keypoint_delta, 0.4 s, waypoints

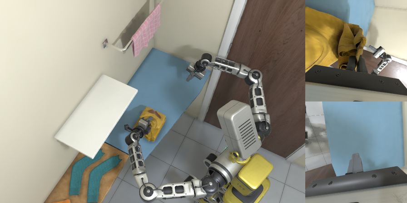R 228 1441 1008, -40 92 -2, -82 -34 46, 0. L -14 1439 720, 46 42 78, 22 -91 36, 7. Base. Camera 1554, 0 86 50, 100 0 0

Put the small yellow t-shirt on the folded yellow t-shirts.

R500500500504502498497499502 L483534477501500498504492501
